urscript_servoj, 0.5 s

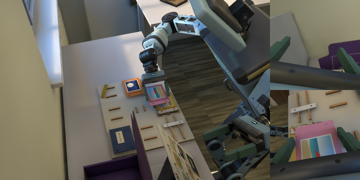R joints 84 66 -69 122 -73 49 -50, 411 -155 858, 1 76 -65, 100 -1 0, 98. L joints 49 64 42 136 -120 82 1, 430 464 1247, 99 7 -8, 3 -90 -44, 110. Torso joints 374. Base. Camera 693 872 1855, -12 -74 -66, -97 23 -8
servoj([1.4602, 1.1489, -1.2087, 2.1331, -1.2775, 0.8615, -0.8657]) # right
rq_move(29) # right
servoj([0.8556, 1.1103, 0.7294, 2.3730, -2.0973, 1.4324, 0.0229]) # left
rq_move(0) # left
set_torso([0.374])
set_base([0.000, 0.000, 0.0000])

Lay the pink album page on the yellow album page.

servoj([1.4144, 1.2246, -1.2143, 2.2413, -1.3070, 0.8128, -0.8461]) # right
rq_move(44) # right
servoj([0.8555, 1.1112, 0.7287, 2.3732, -2.0980, 1.4330, 0.0242]) # left
